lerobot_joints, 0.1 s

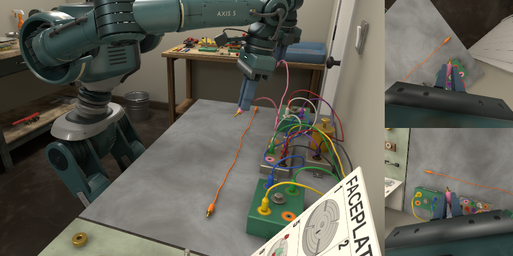R joints 109 21 -106 65 112 -100 14, 535 -155 230, -16 -8 -98, -47 88 0, 11. L joints 110 36 -109 63 102 -101 -28, 555 316 228, -11 15 -98, 80 60 0, 12. Torso joints 409. Base. Camera 657 -809 484, -33 84 -44, 93 36 0
{"right_j1.pos": 109.4, "right_j2.pos": 21.3, "right_j3.pos": -105.7, "right_j4.pos": 65.5, "right_j5.pos": 112.4, "right_j6.pos": -100.0, "right_j7.pos": 13.7, "right_grip.pos": 10, "left_j1.pos": 110.3, "left_j2.pos": 35.7, "left_j3.pos": -109.1, "left_j4.pos": 63.4, "left_j5.pos": 102.5, "left_j6.pos": -100.8, "left_j7.pos": -28.3, "left_grip.pos": 11, "t1.pos": 409.3, "forward.pos": 0.0, "left.pos": 0.0, "turn_left.pos": 0.0}

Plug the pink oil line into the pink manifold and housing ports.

{"right_j1.pos": 110.2, "right_j2.pos": 16.1, "right_j3.pos": -104.1, "right_j4.pos": 62.1, "right_j5.pos": 112.2, "right_j6.pos": -94.4, "right_j7.pos": 23.8, "right_grip.pos": 0, "left_j1.pos": 109.8, "left_j2.pos": 35.1, "left_j3.pos": -106.2, "left_j4.pos": 57.1, "left_j5.pos": 104.5, "left_j6.pos": -97.6, "left_j7.pos": -27.6, "left_grip.pos": 0, "t1.pos": 409.2, "forward.pos": -0.1, "left.pos": 0.0, "turn_left.pos": 0.0}
